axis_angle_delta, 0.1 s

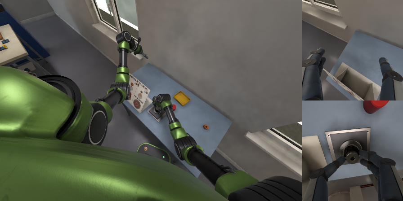R 491 123 960, -4 -10 -99, -39 -92 11, 34, tips 0 -26 146, 12 25 146, -12 25 147. L 771 416 1261, 57 21 -80, 5 -97 -22, 126, tips 0 75 145, 12 -74 147, -12 -74 147. Camera 96 27 1829, 45 18 -88, 38 -93 0

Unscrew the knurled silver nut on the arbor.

right position: 0.0 -0.1 -0.1; rotation: -0.38 -0.30 0.87 0.1; gripper: 2.9; thumb: 0.0 0.5 0.0; index: 0.0 -0.5 0.0; middle: 0.0 -0.6 0.0
left position: 0.0 0.0 0.0
